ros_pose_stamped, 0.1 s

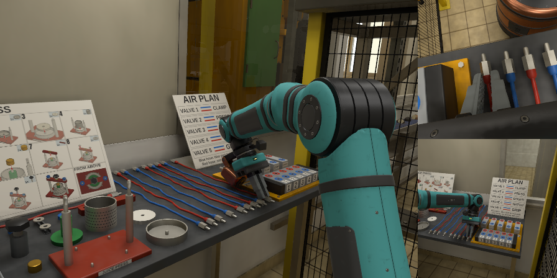R 567 -475 17, -56 6 -83, 11 99 0, 12. Base. Camera 99 385 402, 61 -76 -22, -78 -63 4
pose: {position: {x: 0.5667, y: -0.4748, z: 0.0172}, orientation: {x: -0.051, y: -0.955, z: -0.014, w: 0.293}}
gripper: {position: 0.0117}
base: {forward: 0.0000, left: 0.0000, turn_left: 0.000}

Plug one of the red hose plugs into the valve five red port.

pose: {position: {x: 0.5666, y: -0.4750, z: 0.0161}, orientation: {x: -0.051, y: -0.955, z: -0.013, w: 0.291}}
gripper: {position: 0.0000}
